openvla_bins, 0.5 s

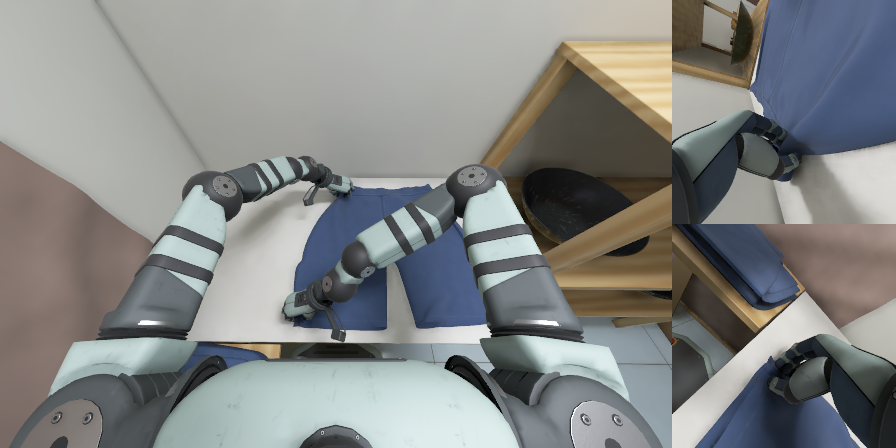R -89 241 577, 0 63 78, -100 0 0, 15, tips 13 29 103, 18 56 105, 3 57 104, -10 58 102. L 18 -104 795, 4 22 97, -100 0 4, 15, tips 13 -27 103, 17 -53 104, 3 -57 105, -11 -58 102. Base. Head 0 57. Camera 628, 0 -54 -84

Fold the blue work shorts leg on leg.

134 128 128 128 128 128 0 130 145 122 128 118 125 128 124 127 128 123 128 133 128 128 128 128 128 0 130 109 121 128 138 125 128 134 126 128 134 128 128 128 128 128 128
